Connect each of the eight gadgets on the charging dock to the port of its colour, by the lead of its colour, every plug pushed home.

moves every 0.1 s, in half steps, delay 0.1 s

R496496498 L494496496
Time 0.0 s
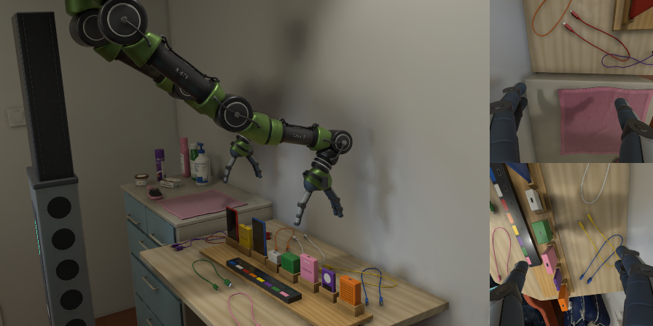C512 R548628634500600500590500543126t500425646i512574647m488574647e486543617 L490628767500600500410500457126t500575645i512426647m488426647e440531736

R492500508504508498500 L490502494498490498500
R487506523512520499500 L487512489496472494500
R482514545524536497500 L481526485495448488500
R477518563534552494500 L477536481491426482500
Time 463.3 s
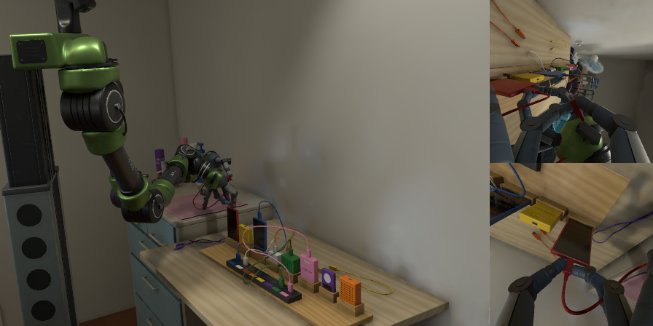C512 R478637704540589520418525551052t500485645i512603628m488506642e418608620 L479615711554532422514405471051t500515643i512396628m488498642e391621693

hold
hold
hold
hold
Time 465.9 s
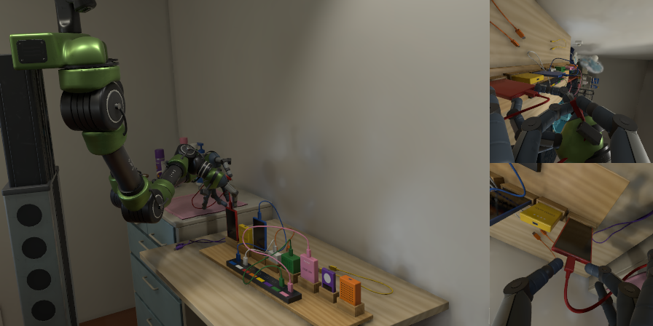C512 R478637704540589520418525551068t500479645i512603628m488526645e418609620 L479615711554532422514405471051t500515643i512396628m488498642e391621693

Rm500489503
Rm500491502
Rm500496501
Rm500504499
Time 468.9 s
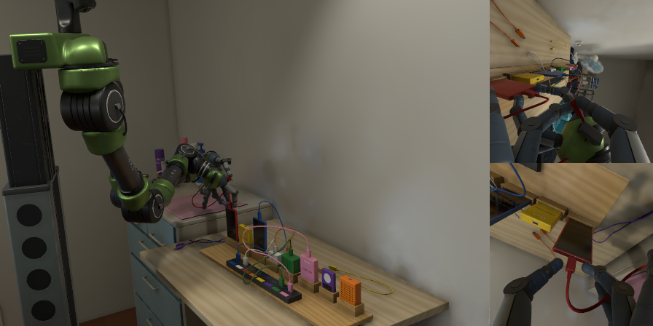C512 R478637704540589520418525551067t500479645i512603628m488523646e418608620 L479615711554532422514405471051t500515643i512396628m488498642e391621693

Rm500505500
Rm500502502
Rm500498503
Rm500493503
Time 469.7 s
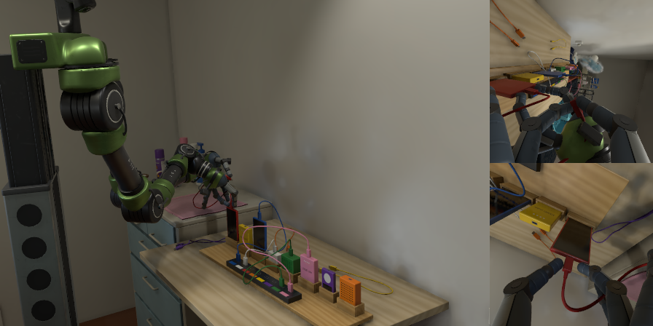C512 R478637704540589520418525551063t500479645i512603628m488515648e418608620 L479615711554532422514405471051t500515643i512396628m488498642e391621693

Rm500511497
hold
Rm500511497
Rm500511499
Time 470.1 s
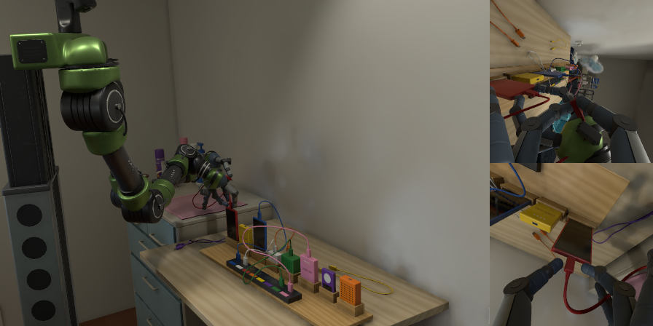C512 R478637704540590520418525551067t500479645i512603628m488523644e418609620 L479615711554532422514405471051t500515643i512396628m488498642e391621693

Rm500508501
Rm500500504
Rm500490503
Rm500490503
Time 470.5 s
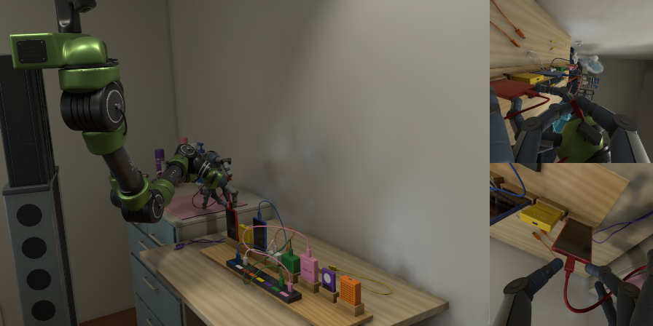C512 R478637704540589521418525551068t500479645i512603628m488525646e418608620 L479615711554532422514405471051t500515643i512396628m488498642e391621693

Rm500489502
Rm500491502
Rm500496501
Rm500504500
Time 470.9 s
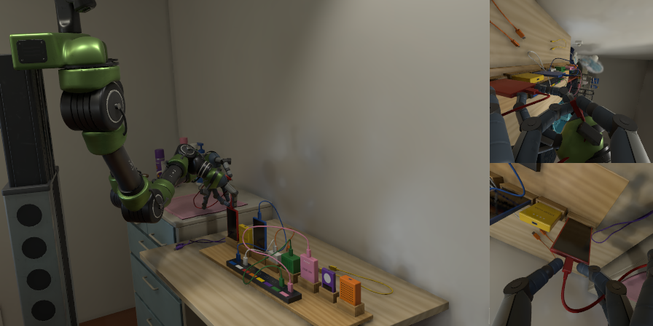C512 R478637704540589520418525551062t500479645i512603628m488513648e418609620 L479615711554532422514405471051t500515643i512396628m488498642e391621693

Rm500511498
Rm500511498
Rm500510497
Rm500512498
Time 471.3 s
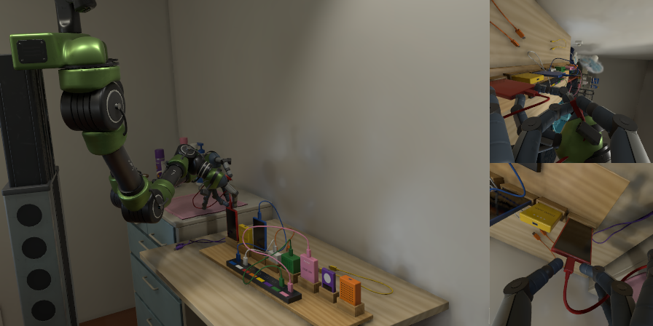C512 R478637704540590520418525551066t500479645i512603628m488521645e418609620 L479615711554532422514405471051t500515643i512396628m488498642e391621693

Rm500511500
Rm500507503
Rm500497504
Rm500490503
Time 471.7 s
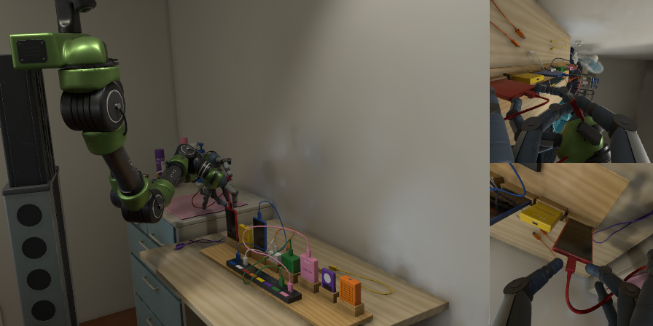C512 R478637704540589520418525551068t500479645i512603628m488526645e418608620 L479615711554532422514405471051t500515643i512396628m488498642e391621693

Rm500489503
Rm500489502
Rm500492501
Rm500499500
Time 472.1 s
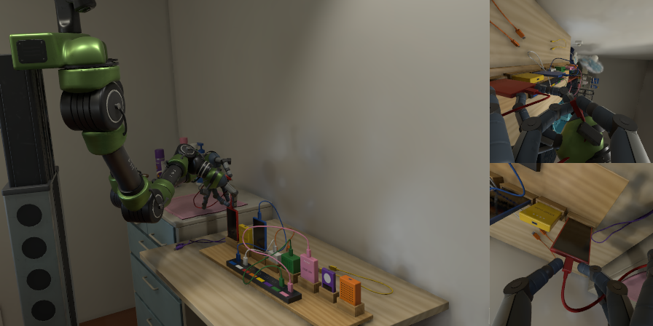C512 R478637704540589520418525551062t500479645i512603628m488513648e418608620 L479615711554532422514405471051t500515643i512396628m488498642e391621693

Rm500508499
Rm500511498
Rm500511497
Rm500510497
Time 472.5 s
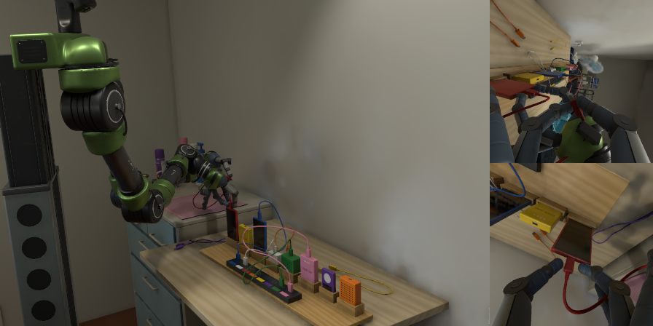C512 R478637704540590520418525551065t500479645i512603628m488520645e418609620 L479615711554532422514405471051t500515643i512396628m488498642e391621693

Rm500512499
Rm500506501
Rm500499504
Rm500490503
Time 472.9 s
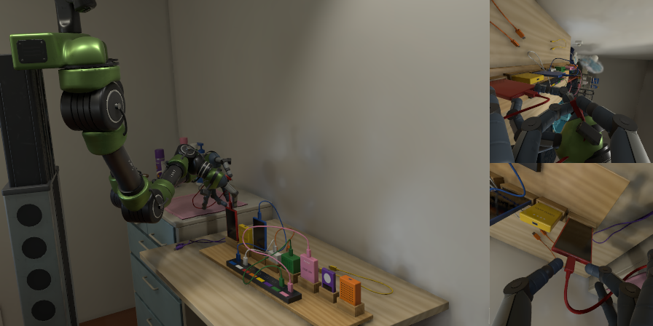C512 R478637704540590520418525551069t500479645i512603628m488528645e418609620 L479615711554532422514405471051t500515643i512396628m488498642e391621693

Rm500490503
Rm500489502
Rm500490501
Rm500494499
